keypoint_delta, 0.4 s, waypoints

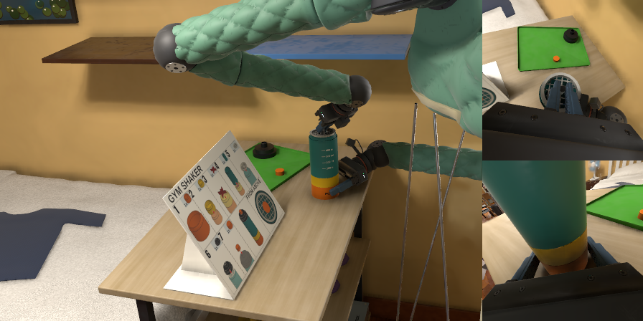R 190 862 1658, -89 29 -36, -38 1 93, 85. L 186 664 1659, -37 71 61, 85 0 52, 11. Base. Camera 889, -4 41 91, 100 9 0

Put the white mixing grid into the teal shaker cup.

R500501499497502510504500492 L503507496509492515484492499 B500500500
